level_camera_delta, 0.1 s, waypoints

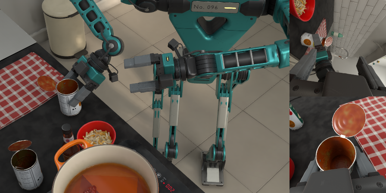R -226 976 895, -68 58 -45, -55 -1 84, 68. L -26 847 851, -99 15 -7, -14 -99 -6, 94. Camera 1951, 1 74 67, 100 -1 0

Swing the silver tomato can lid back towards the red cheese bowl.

R495501501500524500491 L499500500500501500500
